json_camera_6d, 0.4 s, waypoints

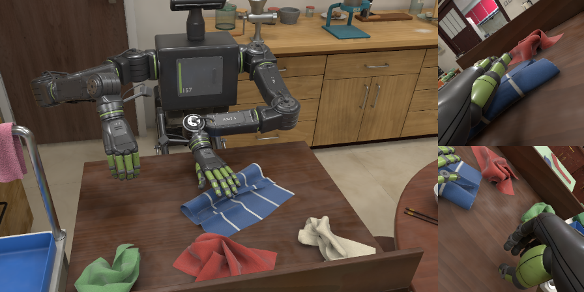R -228 62 1016, -2 84 54, 46 49 -75, 20, tips 15 29 124, 21 64 125, 4 64 125, -13 65 122, -27 67 109. L -26 143 1089, 11 99 7, -41 -2 91, 30, tips 56 -103 74, 27 -143 97, 4 -154 102, -18 -145 98, -40 -123 85. Base. Camera 1496, 1 -84 -54
{"right": {"position": [-0.228, 0.062, 1.016], "rotation": [0.890, -0.234, 0.391, 0.455, 0.486, -0.746], "gripper": 0.020, "thumb": [0.015, 0.029, 0.124], "index": [0.021, 0.064, 0.125], "middle": [0.004, 0.064, 0.125], "ring": [-0.013, 0.065, 0.122], "little": [-0.027, 0.067, 0.109]}, "left": {"position": [-0.026, 0.143, 1.089], "rotation": [-0.907, 0.125, -0.403, -0.408, -0.017, 0.913], "gripper": 0.030, "thumb": [0.056, -0.103, 0.074], "index": [0.027, -0.143, 0.097], "middle": [0.004, -0.154, 0.102], "ring": [-0.018, -0.145, 0.098], "little": [-0.040, -0.123, 0.085]}, "base": [0.000, 0.000, 0.000]}

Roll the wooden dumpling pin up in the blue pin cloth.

{"right": {"position": [-0.228, 0.062, 1.016], "rotation": [0.890, -0.234, 0.391, 0.455, 0.486, -0.746], "gripper": 0.020, "thumb": [0.015, 0.029, 0.124], "index": [0.021, 0.064, 0.125], "middle": [0.004, 0.065, 0.125], "ring": [-0.013, 0.065, 0.122], "little": [-0.028, 0.066, 0.109]}, "left": {"position": [-0.041, 0.152, 1.087], "rotation": [-0.828, 0.182, -0.531, -0.536, 0.024, 0.844], "gripper": 0.029, "thumb": [0.056, -0.104, 0.075], "index": [0.027, -0.143, 0.097], "middle": [0.004, -0.153, 0.102], "ring": [-0.018, -0.144, 0.098], "little": [-0.039, -0.122, 0.086]}, "base": [0.000, 0.000, 0.000]}
